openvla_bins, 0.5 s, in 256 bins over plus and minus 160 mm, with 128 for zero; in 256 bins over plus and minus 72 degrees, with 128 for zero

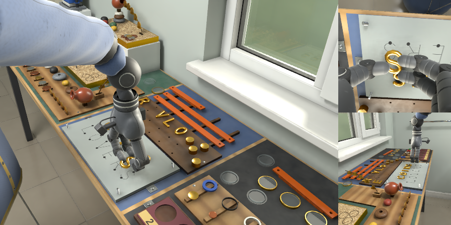R -105 132 872, -1 84 55, -58 -45 67, 13, tips 0 -20 159, 15 14 159, -15 17 160. Base. Camera 623, 2 -84 -55

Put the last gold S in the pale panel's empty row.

126 144 127 128 128 128 0 128 129 128 128 128 128 128 128 128 128 128 128
